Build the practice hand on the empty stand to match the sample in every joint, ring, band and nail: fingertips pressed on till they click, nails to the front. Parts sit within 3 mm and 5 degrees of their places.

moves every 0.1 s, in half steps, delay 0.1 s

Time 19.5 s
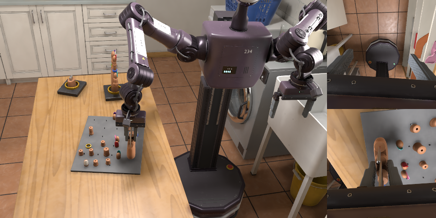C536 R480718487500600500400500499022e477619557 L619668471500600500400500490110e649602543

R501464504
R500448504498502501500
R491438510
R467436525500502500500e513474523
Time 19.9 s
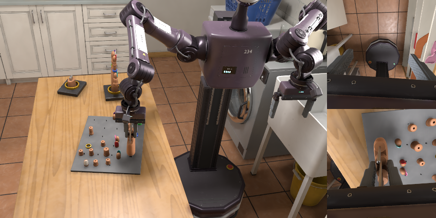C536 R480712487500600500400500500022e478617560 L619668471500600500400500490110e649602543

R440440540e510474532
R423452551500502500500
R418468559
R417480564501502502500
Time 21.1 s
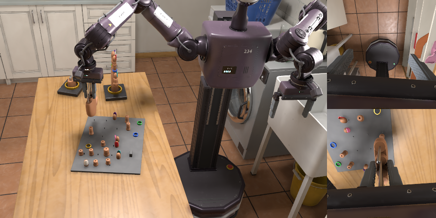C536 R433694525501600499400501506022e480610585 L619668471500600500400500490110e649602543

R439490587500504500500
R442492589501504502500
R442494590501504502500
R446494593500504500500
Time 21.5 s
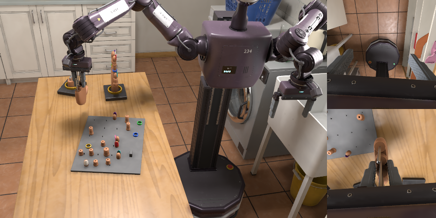C536 R419693544500600499400501509022e481609589 L619668471500600500400500490110e649602543

R448494595500504500500
R453496595501504502500
R455496596
R461496599500502500500
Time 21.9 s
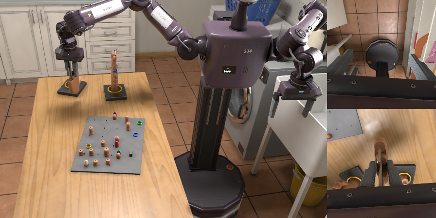C536 R407693565501600499401501512022e480611592 L619668471500600500400500490110e649602543

R461498600502504499500
R464500602503504501500
R468500602501504502500
R474504595
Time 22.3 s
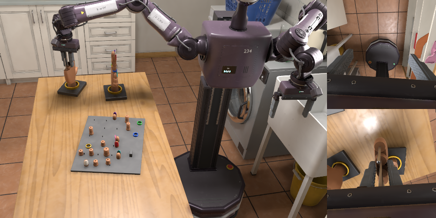C536 R398693587501600500401501514022e477615593 L619668471500600500401500490110e649602543

R481510584
R487516563501502502500
R495518536
R499510515502502499500
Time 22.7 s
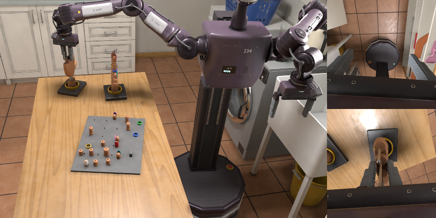C536 R392697606500600499401500516022e474621596 L619668471500600500401500490110e649602543

hold
hold
hold
R504504505
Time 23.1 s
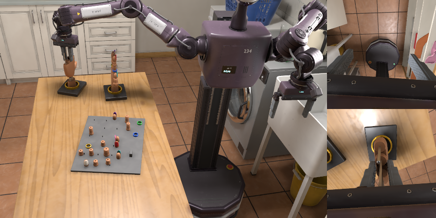C536 R392698606501600500401501516022e473622596 L619668471500600500400500490110e649602543

R504510505500502500500
R503512503
R503508501
R504506500
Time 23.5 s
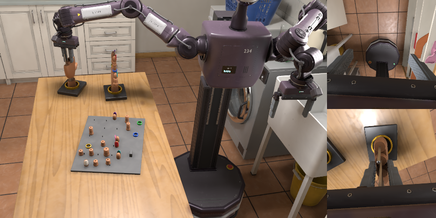C536 R392700607501600500401501517022e473623596 L619668471500600500401500490110e649602543

R505506502
R503510503
R503514503
R503514503
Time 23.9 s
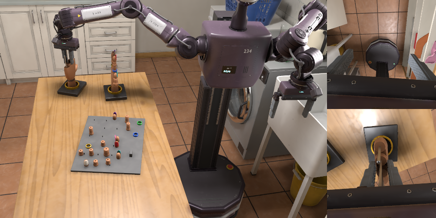C536 R392702607501600500401501517022e473623597 L619668471500600500400500490110e649602543

R503508503
R503502503
hold
hold
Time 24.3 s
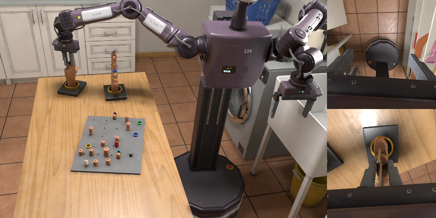C536 R392705607500600500402500517022e472624598 L619668471500600500401500490110e649602543

hold
R503502501500500500514
hold
hold
hold
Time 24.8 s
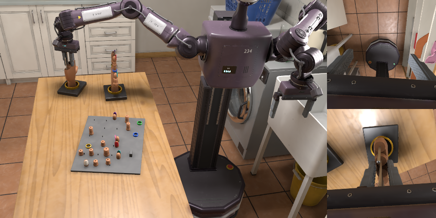C536 R392705607500600500402500517022e472624598 L619668471500600500400500490110e649602543

hold
hold
R503486503
R503464503
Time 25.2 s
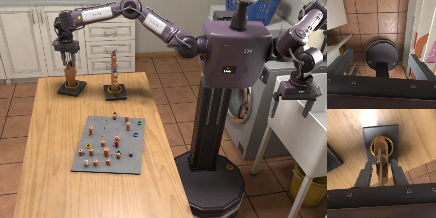C536 R392705607501600500402500517036e472624598 L619668471500600500400500490110e648602543

R501438504
R503414501
R504404499
R504406494
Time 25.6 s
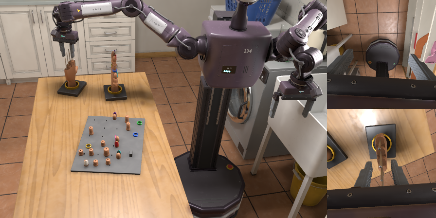C536 R392690607500600500402500517036e474620594 L619668471500600500400500490110e649602543

R508430476
R512468448
R518502425
R524528416
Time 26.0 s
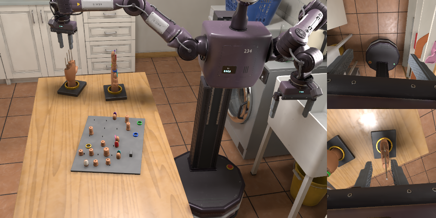C536 R394678598500600500401500517036e476615587 L619668471500600500400500490110e649602543

R530542416e514484510
R536546416
R542546420498500501492
R545546423
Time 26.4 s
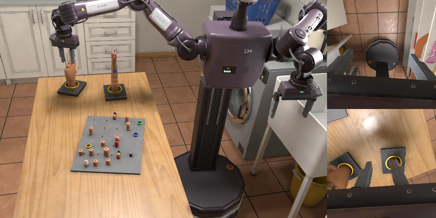C536 R400688578500600500402500517036e479611589 L619668471500600500400500490110e649602543

R553546426
R560546428
R566540432
R573536438
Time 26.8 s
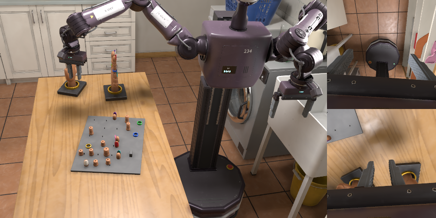C536 R412698561500600500402500517028e480612596 L619668471500600500400500490110e649602543

R579532444
R583530449
R588528456
R595526462e501506515
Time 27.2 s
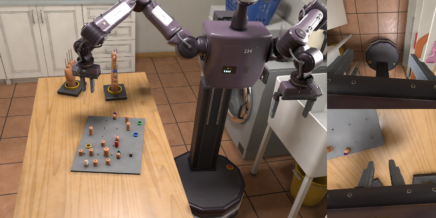C536 R429706549500600500402500517028e480614601 L619668471500600500401500490110e649602543

R597524469
R600522475
R600526481
R597532491500500500500
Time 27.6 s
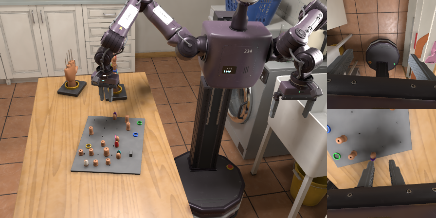C536 R451712541500600500402500518028e481616606 L619668471500600500401500490110e648602543

R590540496
R577550499
R555550503
R527542505
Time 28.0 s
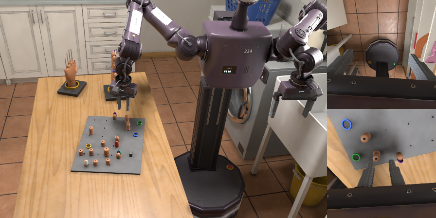C536 R469722540500600500402500518028e479620608 L619668471500600500401500490110e648602543

R511526502
R505510502
hold
R501498504
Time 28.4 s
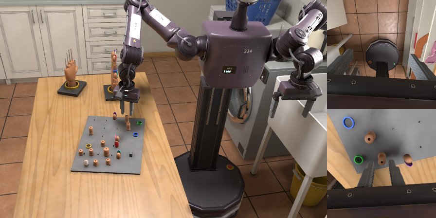C536 R471727540500600500402500518028e477622606 L619668471500600500400500490110e648602543

hold
R501504502
R501516502
R501526502
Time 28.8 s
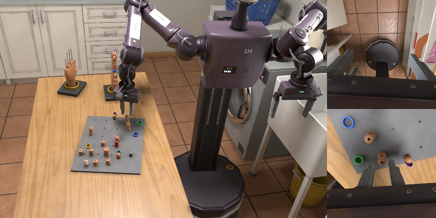C536 R471728540500600500402500518028e476622606 L619668471500600500400500490110e648602543

R501526502
R501520504
R501512504
R501506502
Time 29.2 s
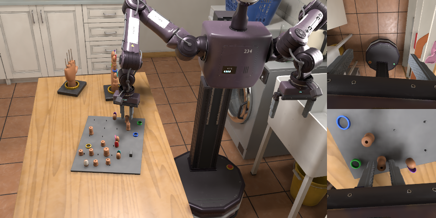C536 R471733540500600500402500518028e475624604 L619668471500600500400500490110e648602543

R503502501
hold
hold
R501498502500498500472
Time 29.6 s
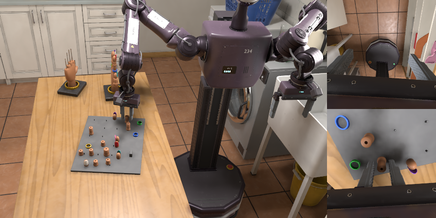C536 R471734540500600500402500518028e474624603 L619668471500600500400500490110e648602543

hold
hold
hold
hold
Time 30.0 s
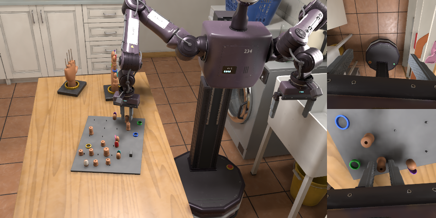C536 R471734540500600500401500517019e474624603 L619668471500600500400500490110e648602543

hold
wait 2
R496476501
R486454503
R458446503
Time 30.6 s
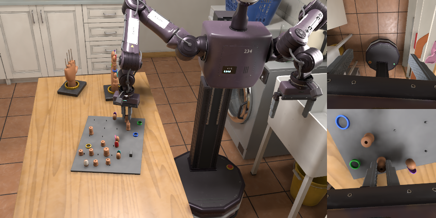C536 R470732540500600500401500517016e475623604 L619668471500600500400500490110e648602543

R430446503
R411452508
R404458513
R403462522
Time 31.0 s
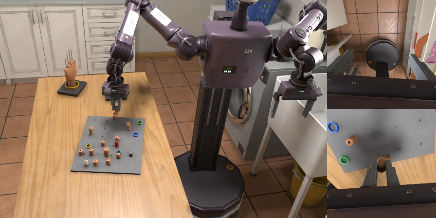C536 R456721541500600500401500517016e478620606 L619668471500600500401500490110e648602543

R406462529
R411462536
R411460541
R413460548
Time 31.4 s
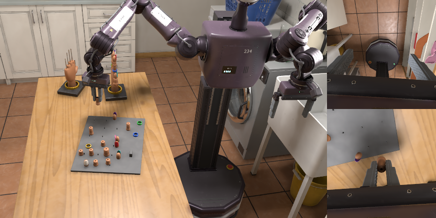C536 R435713546500600500401500517016e479617603 L619668471500600500401500490110e649602543

R420458554
R427456560500502500500
R432452564
R438448568
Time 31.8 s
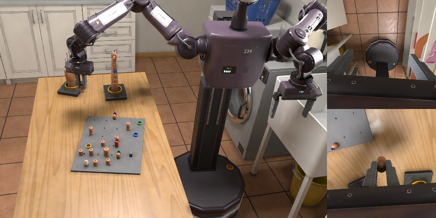C536 R417704558500600500401501517016e479614599 L619668471500600500400500490110e649602543

R444446573
R452444576
R457442578
R462440581
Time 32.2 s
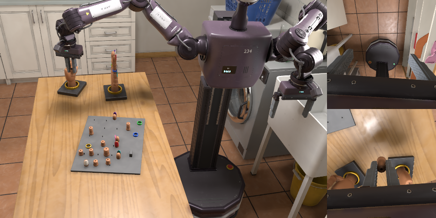C536 R404692574500600500402501517016e480612593 L619668471500600500400500490110e649602543

R467442583
R473442585
R478444588
R483450586
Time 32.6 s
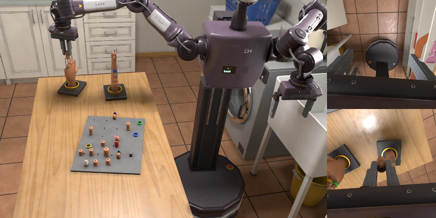C536 R396679592501600500402501517016e478613587 L619668471500600500400500490110e649602543

R489462579
R492484559
R496502536
R500506517
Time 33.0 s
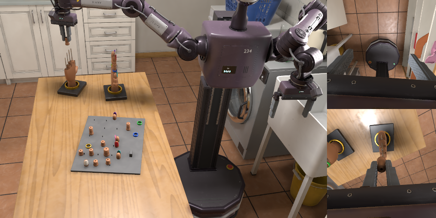C536 R393671608500600500401500517016e475617587 L619668471500600500400500490110e649602543

hold
hold
hold
R506512504498500501500
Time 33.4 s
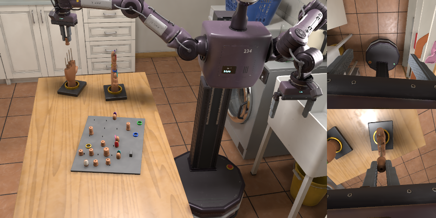C536 R393672609500600500401500517016e475617588 L619668471500600500400500490110e649602543

R506524504
R504524505
R503520503
R503514501
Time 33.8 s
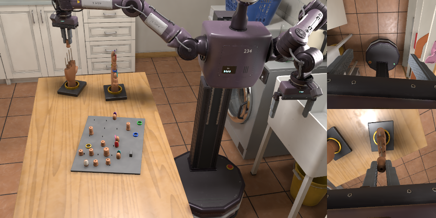C536 R393676610500600499401500517016e475617590 L619668471500600500401500490110e649602543

R503508501
R503506501
R503506503
hold
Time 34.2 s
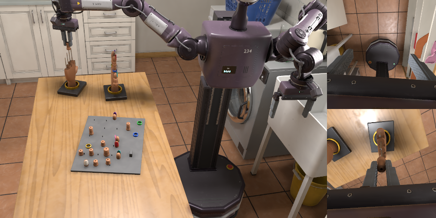C536 R393679610500600500401500517016e475617591 L619668471500600500400500490110e649602543

hold
hold
R503516501
R503534501
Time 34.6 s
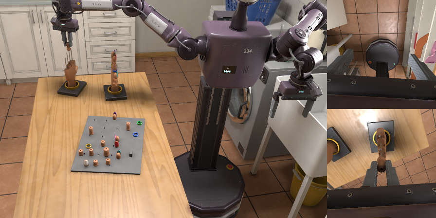C536 R393680610500600500401500517016e475617591 L619668471500600500400500490110e649602543

R503550503
R501554504
R501550504
R503540503501500502500
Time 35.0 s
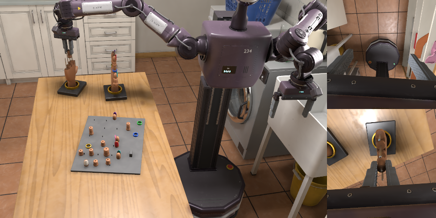C536 R393691610500600499401500517016e474620595 L619668471500600500400500490110e649602543

R504524500
R503510501
R503504503
hold
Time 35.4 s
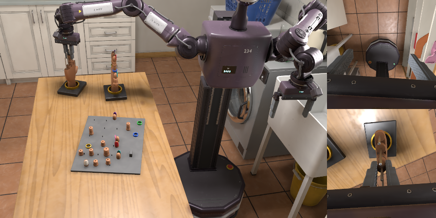C536 R393696610499600500402499517016e474621598 L619668471500600500401500490110e649602543

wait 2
R501500502500500500512
hold
R503500503
hold
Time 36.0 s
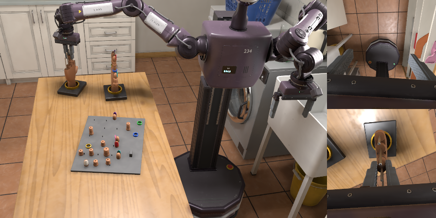C536 R393696610499600500402499517016e474621598 L619668471500600500400500490110e648602543

hold
hold
R503484501
R503462501
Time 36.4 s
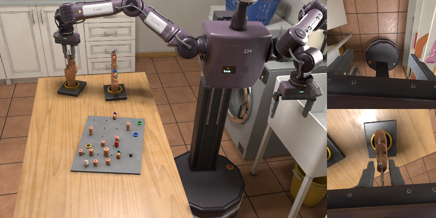C536 R393697610499600500402499517028e474621598 L619668471500600500400500490110e648602543

R503438501
R502416499e506480466
R504418481
R507442450
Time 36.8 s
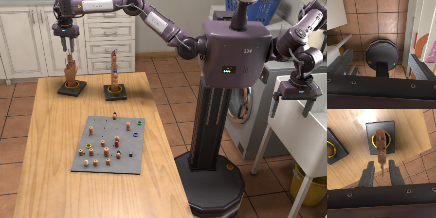C536 R393684609499600500402499517028e475617593 L619668471500600500400500490110e649602543

R508474424
R512502408
R518520401
R525528403
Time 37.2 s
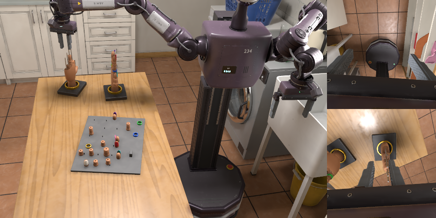C536 R394677594499600500402499517028e478613586 L619668471500600500400500490110e648602543

R533530406
R538530408
R545532410
R550532412
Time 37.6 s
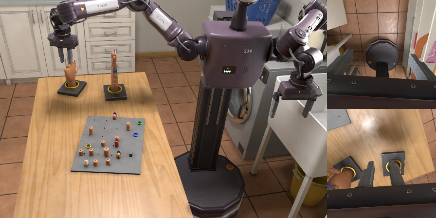C536 R400684572499600500402499517028e479611586 L619668471500600500401500490110e649602543

R556532417
R563534423
R567536429e498506511
R573536434
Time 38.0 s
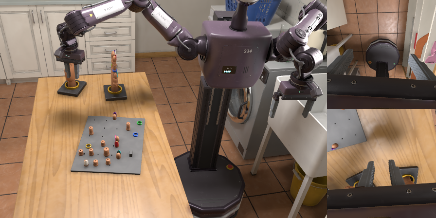C536 R412692553499600500402499517028e480611591 L619668471500600500401500490110e649602543

R579536438
R582540445
R585540453
R589540459
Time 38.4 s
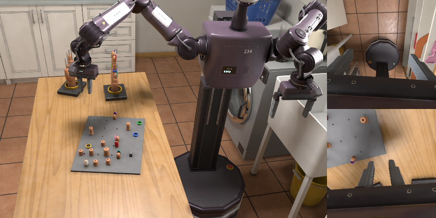C536 R429701538499600500402499517028e479614594 L619668471500600500401500490110e648602543

R592542467
R594542473
R597542478
R598542486e488516496
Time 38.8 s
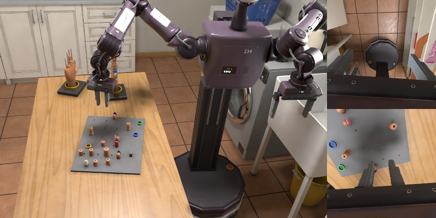C536 R448711530499600500402499518028e476618597 L619668471500600500400500490110e648602543

R591544493
R583546498
R565544501
R537538503
